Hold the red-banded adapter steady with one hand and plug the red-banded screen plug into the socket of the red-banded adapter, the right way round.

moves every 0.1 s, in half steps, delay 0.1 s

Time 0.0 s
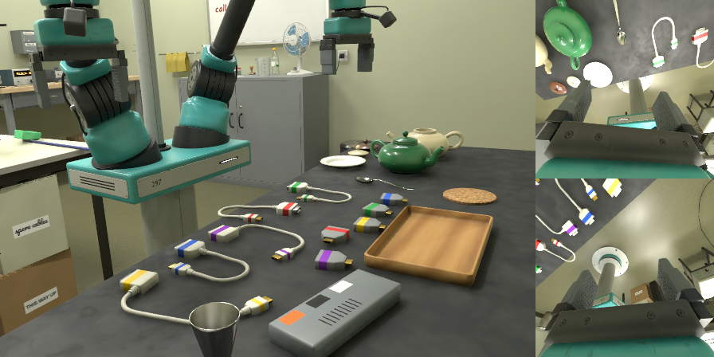C515 R435515419500600500417500445094 L544513516501600499416500445094

hold
R506500502502502501500 L498502496
R518502502504506500500 L492504490498498499500
R536506504507510500500 L483508478498494496500
R554512508512516500500 L472512466496490495500
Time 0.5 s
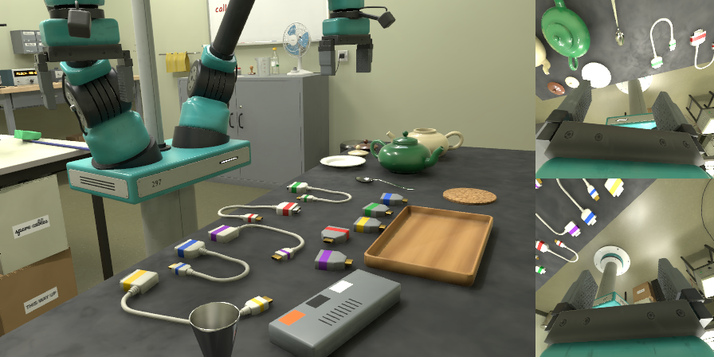C515 R437516419500600502415501447094 L543514514501600498417500444094

R570516509514522500500 L464516456495488492500
R579518510516526501500 L462520452494486491500
R579518510518526502500 L460524451491486492500
R582522509519526500500 L460526451491486492500
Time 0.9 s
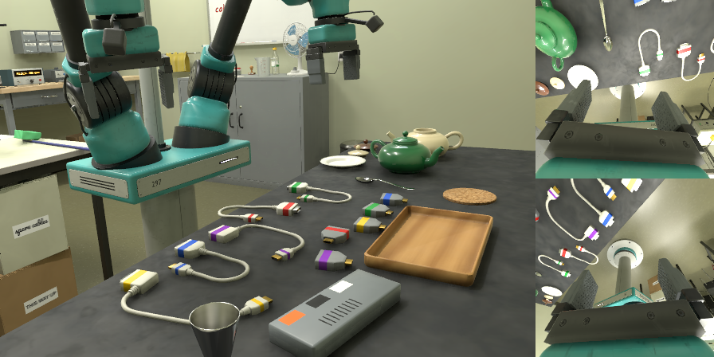C515 R453519421501599513407506463094 L535518504507600495423502436094

R582522509519524500500 L461526454494486491500
R583526508519524500493 L462528452494486491493
R579526510517526499500 L464528453493486493500
R580528508517526499484 L462534452493486493486
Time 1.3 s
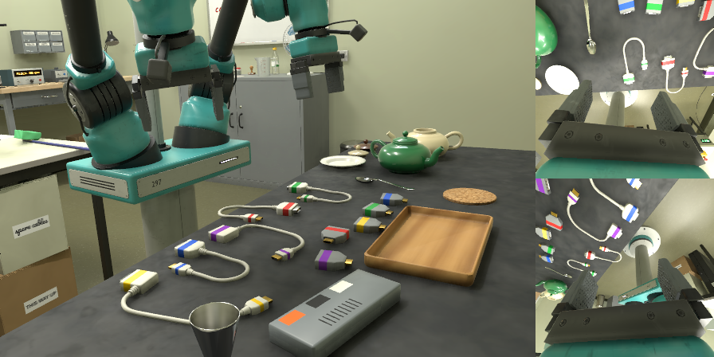C515 R471524423504596526402509483089 L527523494514599491431503428088

R580530508519526500500 L462534455494486491500
R577532509518526502490 L466536457494486491490
R575532510516526501500 L466538460491486492500
R577536509517526499491 L466542460491486492491
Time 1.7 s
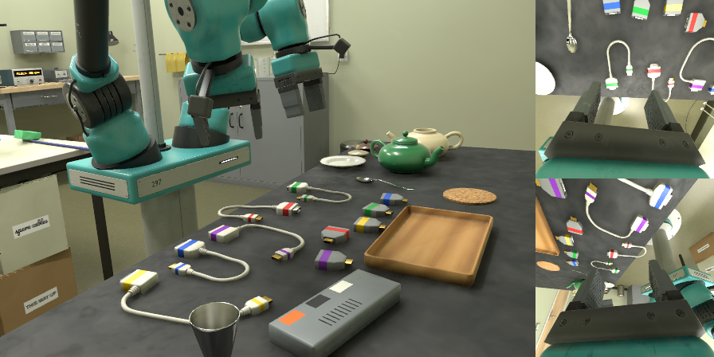C515 R488531425510592538401509504068 L519531484522597488439504421068

R576538508517526499500 L468542458494486491500
R573542508517524499496 L473544461494486491496
R570546509519526500500 L471548463493486493500
R568548508519526500500 L474552467493486493500
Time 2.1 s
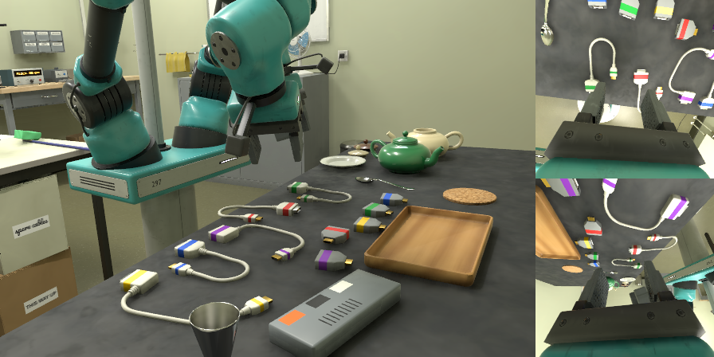C515 R505539427518586547403507524056 L512541475529595486449503414056

R564548508517524499500 L477552469494488491500
R557550510514524500500 L484552473494488491500
R547548508514522500500 L488548478493488493500
R538544508513518499500 L491542485494490494500
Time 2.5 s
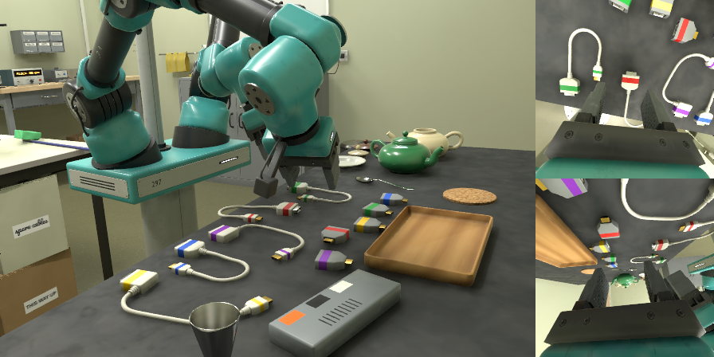C515 R519550428528580553410503543056 L507552468536592484458501409056

R527538506507512500500 L493534488498494496500
R520536506504508500500 L495530492498498499500
R512528503 L499522494
R506518502 L499514497
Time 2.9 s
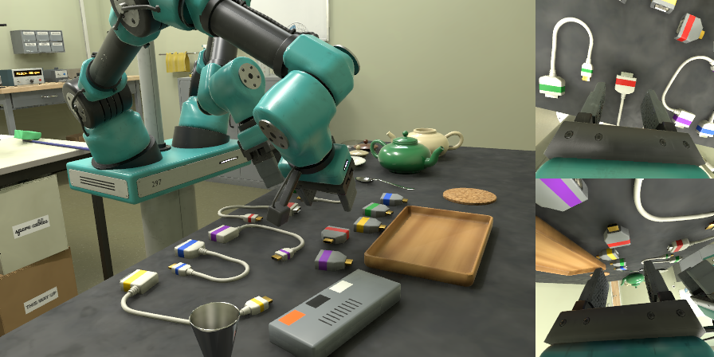C515 R524559430532577556413500550056 L506560466539591484461500408056

R503508502 L500508500
R502504501 L500502500
hold
hold
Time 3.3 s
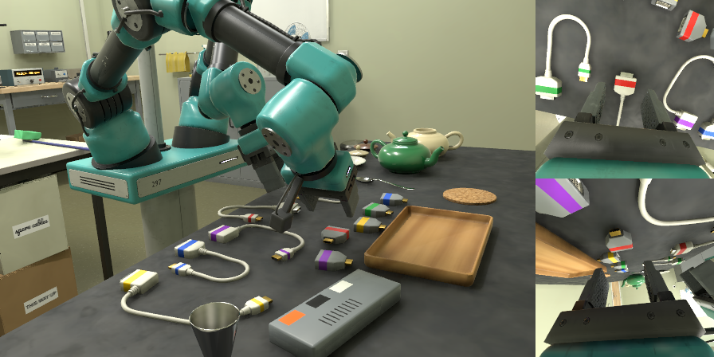C515 R525560430532577555413500550056 L506561466539591484461500408056

R500500500500500500492 L500502500500500500492
R502506501 L501508498
R502514501 L502514497
R504524500 L502522497500498500500
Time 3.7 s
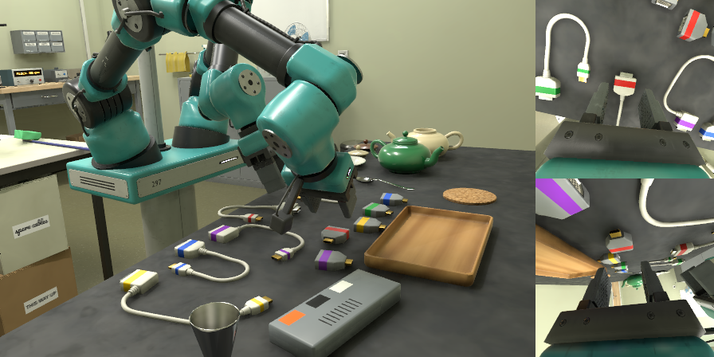C515 R525561430532577555413500550048 L506562465539591484461500408048

R504530500 L502530497
R503532502 L504534498
R503528502 L501530498
R503524499 L501526498
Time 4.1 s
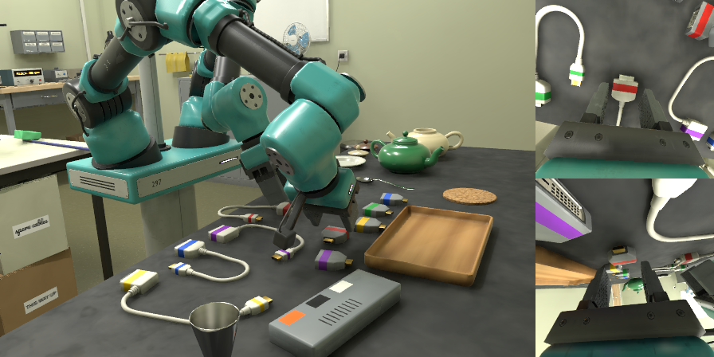C515 R526568430532577556413500550048 L507569465539591484462500407048

R501518498 L500520500
R500512500 L500512500
R502508501 L500506500
R500504500
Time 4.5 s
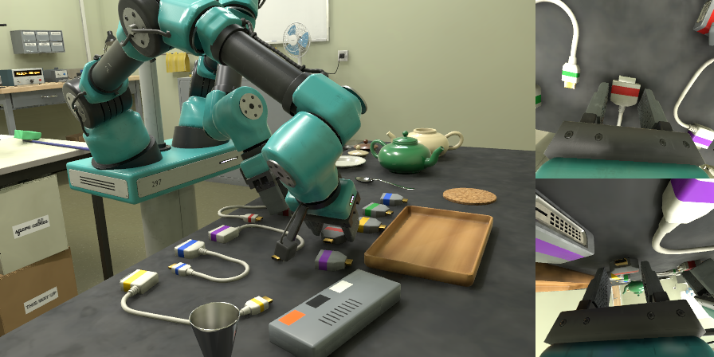C515 R526571430532577555413500550048 L507572465539591484462500407048

L500502500
R500500500500500500460 L500500500500500500460
R500500500500500500460 L500500500500500500460
R500500500500500500460 L500500500500500500460
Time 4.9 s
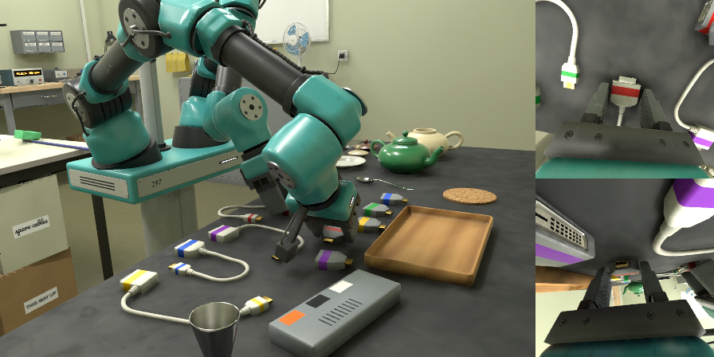C515 R526572430532577555413500550042 L507573465539591484462500407043

R500500500500500500490 L500500500500500500460
R500500500500500500490
R500500500500500500490
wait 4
R501490503500498500500 L501490498
R500482504500494500500 L505480496500502500500
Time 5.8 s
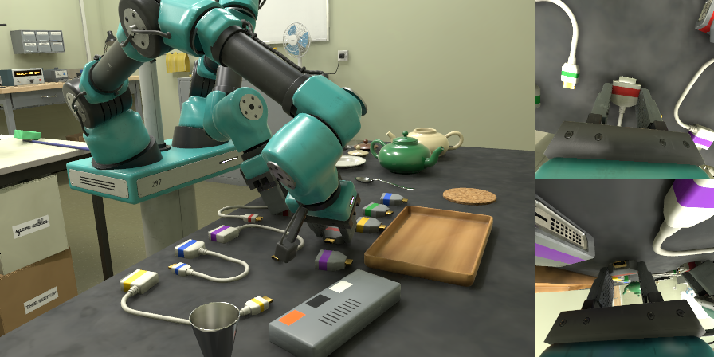C515 R526571430532577556413500550039 L507572465539591484462500407039

R498480506500484500500 L509480494500516500500
R495484508500472500500 L513484491500528500500
R494486513500464500500 L515488491500534500500
R495488518502464501500 L516492489500538500500
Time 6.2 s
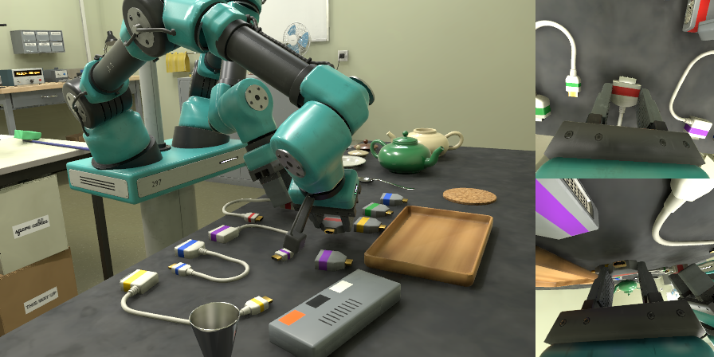C515 R526567432523577560407500536039 L509568463537591479449500414039

R496492521502464501500 L516494489499538502500
R494498520500464500500 L517496487499538502500
R494504517500464500500 L517500487500538500500
R494506517500462500500 L516502486500538500500
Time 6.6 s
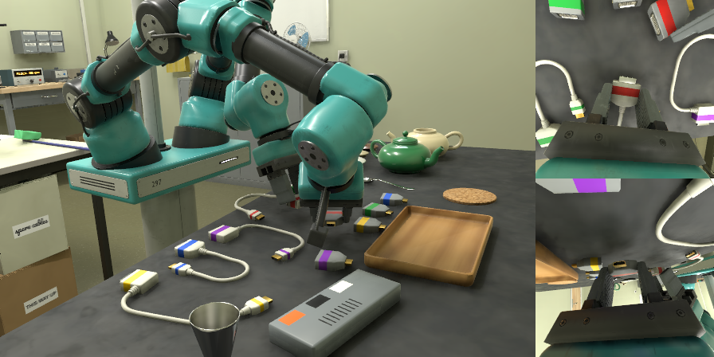C515 R524566436506577564400500509039 L513567460529591469426500432039

R495510516500462500500 L516504486499538502500
R494514513500464500500 L516506486499538502500
R496514510500472500500 L513508487498536499500
R498514506500478500500 L511510486498534499500
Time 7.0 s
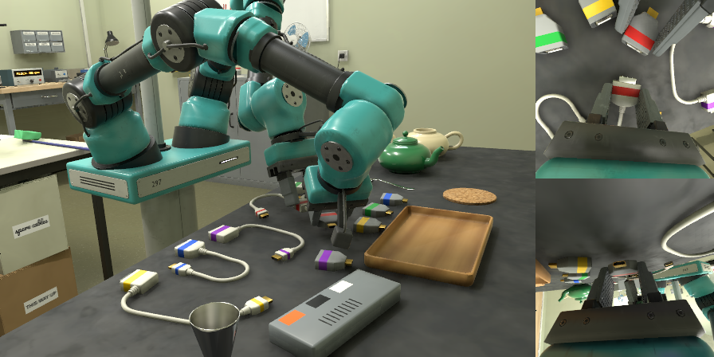C515 R523568439489577563402500482039 L516568457518591462410500456039

R498514503 L509510487500528500500
R499514502 L508510488500520500500
L506510490500510500500
R500504500 L505510492
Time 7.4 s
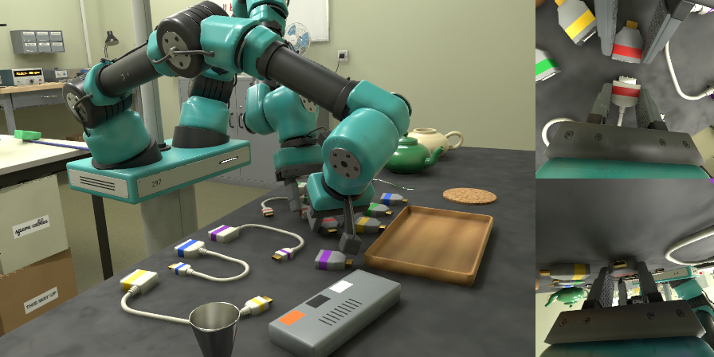C515 R523571440484577562403500475039 L518571455511590459403500474039

L503506495
hold
L500500500
hold
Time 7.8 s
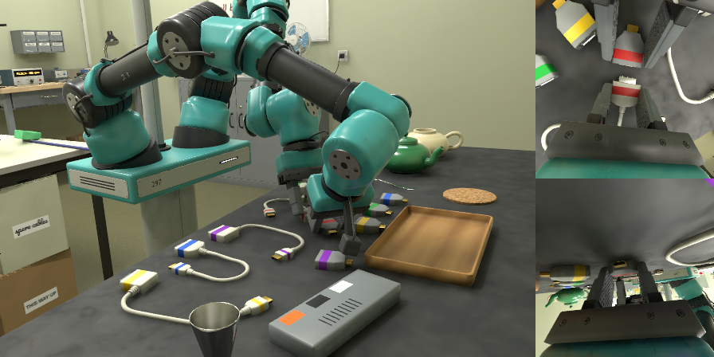C515 R523572440484577562403500475039 L518572454511590459403500474039

hold
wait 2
L503500495
L507500493500502500500
L508502491
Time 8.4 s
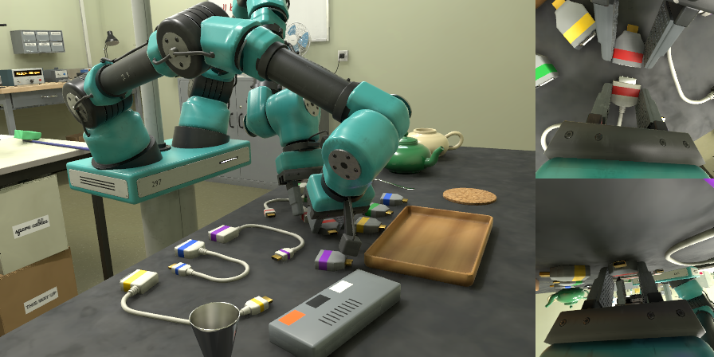C515 R523572440484577562403500475039 L519572453511590459403500474039

L506502490
L506502490501500498500
L504502490
L504500490
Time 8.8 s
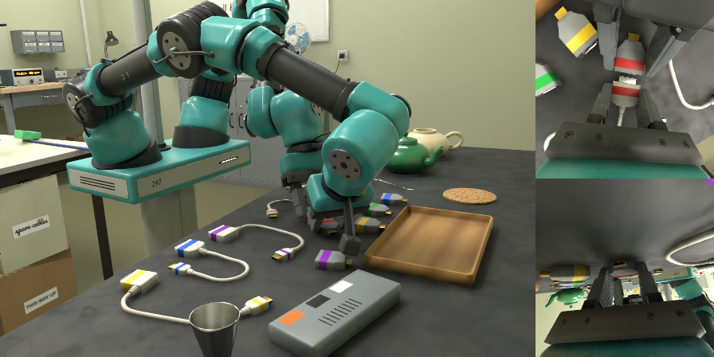C515 R523572440484577562403500475039 L520572451511591459403501475039

L503500492
L503500492
L502500489
R500502504502498501500 L503500488
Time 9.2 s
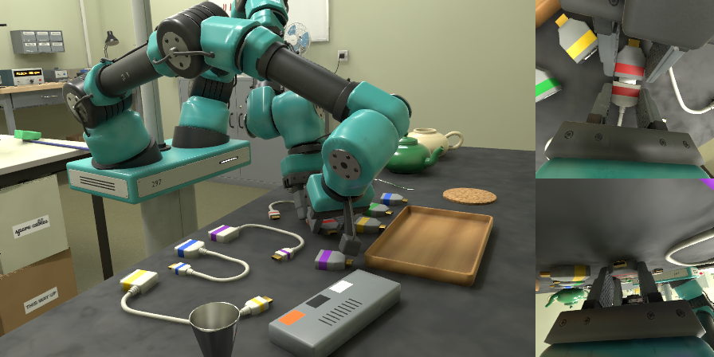C515 R523572440484577562403500475039 L521572450511591459403501475039

R497502508 L503502488
R497504512504500500500 L503502488496500500500
R495506516506500502500 L504504486
R496506517 L504502486
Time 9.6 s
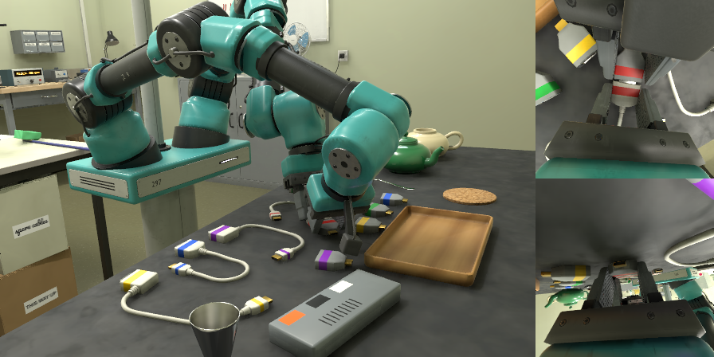C515 R523572439484577561403500475039 L521572449511591459403501475039

R496506517 L505504484
hold
hold
R499506513 L504502490
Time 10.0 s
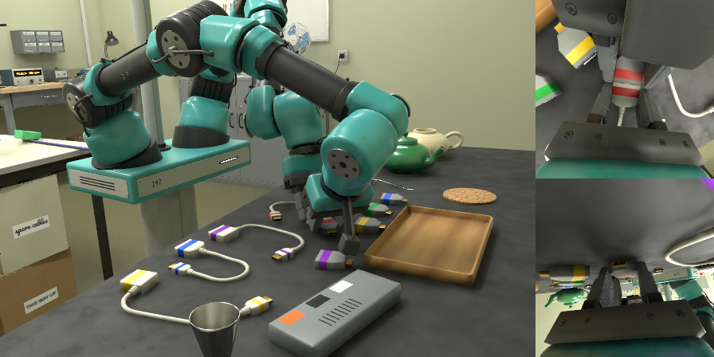C515 R523572440484577562403501475039 L521572448511591459403501475039

R499504509 L502502494
R500502504502500501500 L502500497498500499500
R501500503 L500500500500502500500
R500500500 L501500503
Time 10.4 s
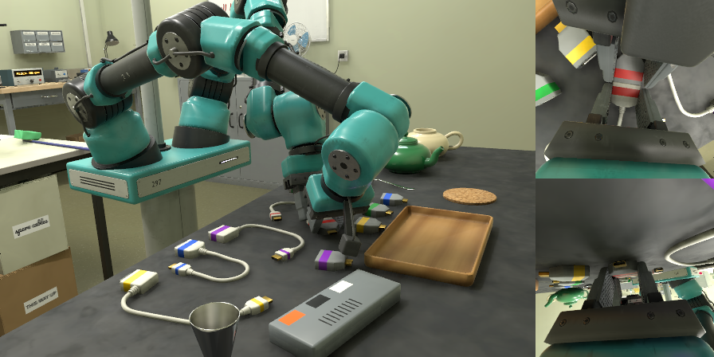C515 R523572440484577562403500475039 L521572448511591459403501475039

L498500506
R501500498500498500500
hold
hold
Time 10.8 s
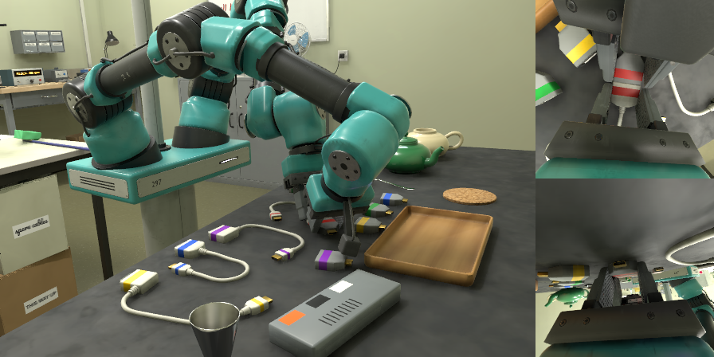C515 R523572440484576563403500475039 L521572449511590459403501475039

hold
L497500501
R499500497498500499513 L499500497500500500513
hold
hold
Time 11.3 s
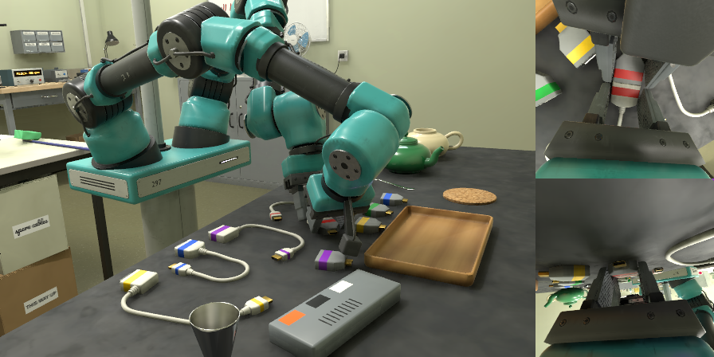C515 R523572440484577562403500474045 L521572448511590459403501475048

hold
R500498500 L500498500
R501492498 L499492502
R500482496 L500480504
R501466491 L502462508
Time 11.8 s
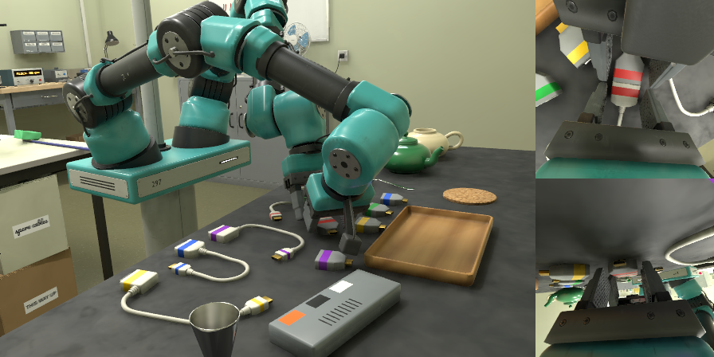C515 R523571440484577562403500474052 L521572448511590459403501475052

R502450489 L504446512
R503436488 L510432518
R501430487500500500518 L512428522502500501518
R500428488 L515424524
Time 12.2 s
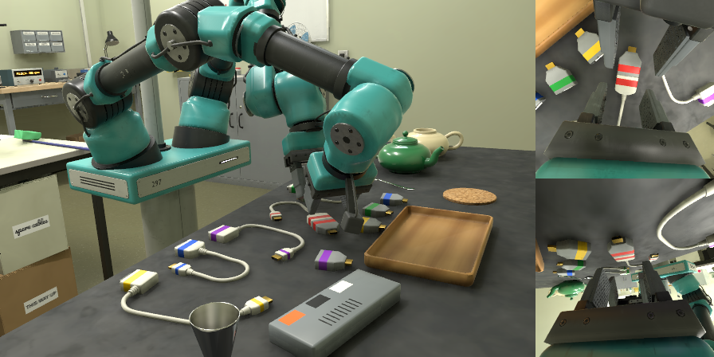C515 R523561438484577562403500474052 L522560451511590459403501475052

R499426490 L517424522
R499428490 L518426523
R498436492 L517434522
R497452493 L515450517
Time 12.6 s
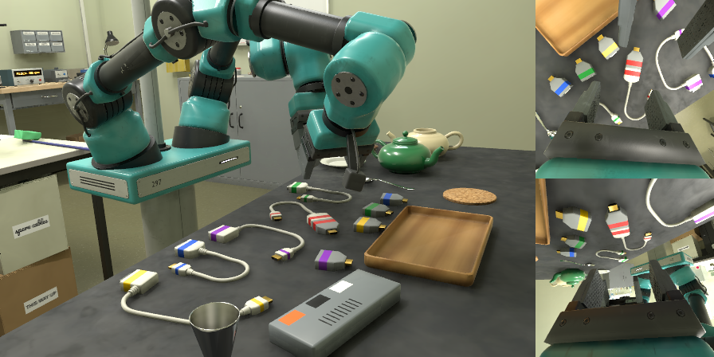C515 R523544435484577562403500475070 L526544456511591459403500475070

R498468496 L510468511
L504488505
R500496500
hold
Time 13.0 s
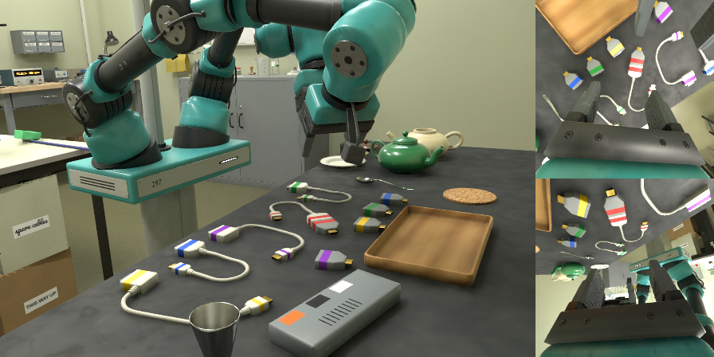C515 R523537434484577562403501474070 L528536459511591459403500475070

L500498500
hold
R500500500
hold
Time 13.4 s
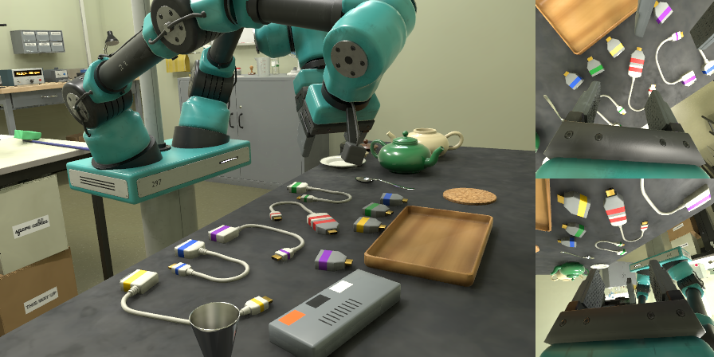C515 R523537434484577562403500474070 L528536459511591459403500475070

hold
hold
hold
hold
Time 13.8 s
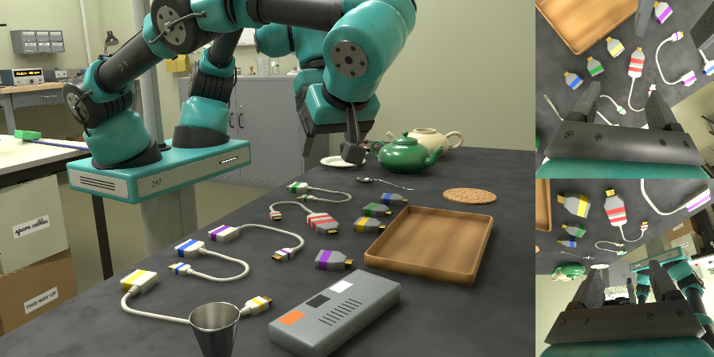C515 R523537434484577562403500474070 L528536459511591459403500475070

hold
hold
hold
hold
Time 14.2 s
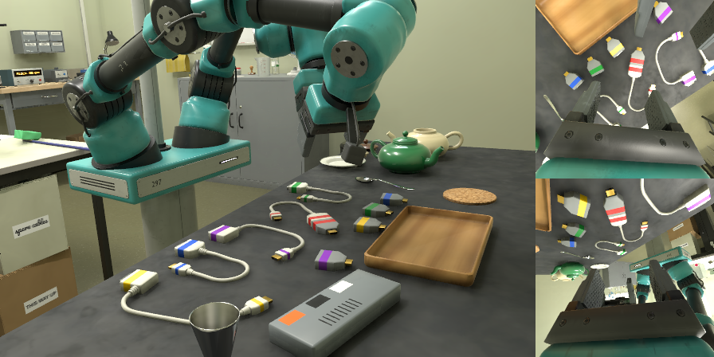C515 R523537434484577562403500474070 L528536459511591459403500475070

done
